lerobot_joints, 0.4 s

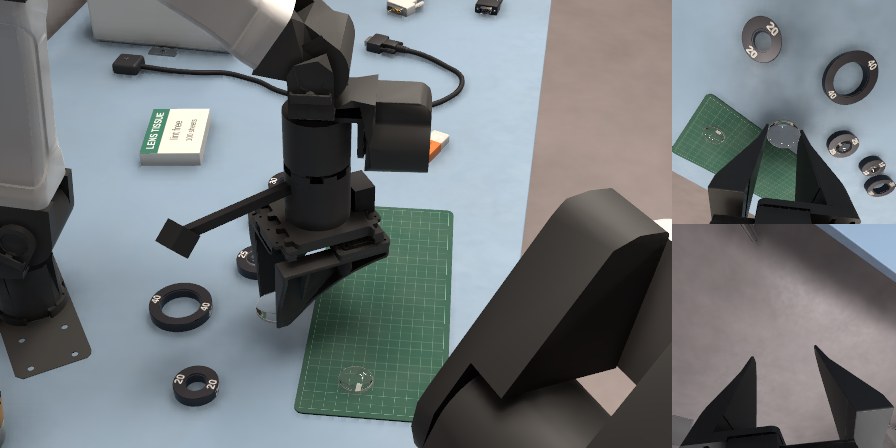R joints 0 24 76 79 89 1, 396 -294 116, 0 2 -100, 1 100 2, 75. L joints 31 6 118 56 90 29, 257 157 34, -2 0 -100, 3 100 0, 39. Camera 30 -460 626, 34 72 -61, 90 -44 -2
{"right_j1.pos": 0.4, "right_j2.pos": 24.1, "right_j3.pos": 76.4, "right_j4.pos": 79.4, "right_j5.pos": 88.9, "right_j6.pos": 0.9, "right_grip.pos": 100, "left_j1.pos": 30.7, "left_j2.pos": 6.4, "left_j3.pos": 118.2, "left_j4.pos": 56.4, "left_j5.pos": 89.5, "left_j6.pos": 28.7, "left_grip.pos": 52}

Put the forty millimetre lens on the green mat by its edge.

{"right_j1.pos": 0.4, "right_j2.pos": 24.1, "right_j3.pos": 76.4, "right_j4.pos": 79.4, "right_j5.pos": 88.9, "right_j6.pos": 0.9, "right_grip.pos": 100, "left_j1.pos": 26.8, "left_j2.pos": 19.7, "left_j3.pos": 102.2, "left_j4.pos": 58.6, "left_j5.pos": 89.6, "left_j6.pos": 24.9, "left_grip.pos": 50}
